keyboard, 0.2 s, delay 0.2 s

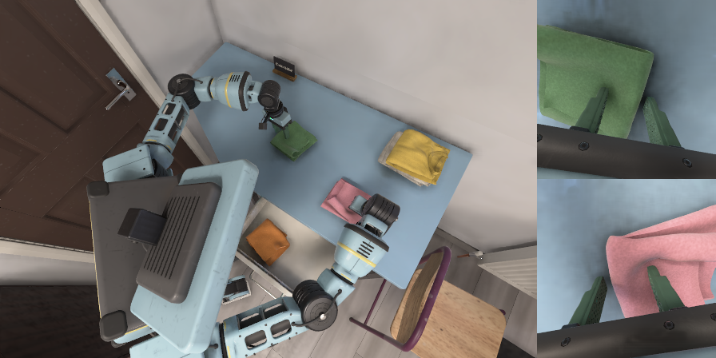R 230 901 237, -3 97 24, -81 -16 57, 54. L -38 899 581, 15 98 -13, -70 20 69, 47. Base. Camera 1746, -10 92 38, 99 10 0

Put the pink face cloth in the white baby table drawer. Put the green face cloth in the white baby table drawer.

R> f2 L> d1 f3 s1
